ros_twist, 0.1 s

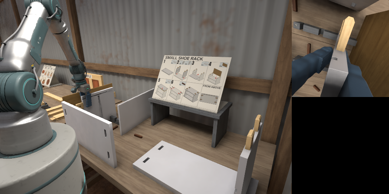R 547 187 960, 7 -3 -100, 34 94 0, 18. Base. Camera -284 -555 1361, 88 34 -33, 34 -94 -5

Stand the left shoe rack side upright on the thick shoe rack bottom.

twist: {linear: {x: 0.027, y: -0.012, z: 0.028}, angular: {x: -0.01, y: -0.09, z: -0.01}}
gripper: {position: 0.013}
cmd_vel: {linear: {x: 0.000, y: 0.000}, angular: {z: 0.00}}
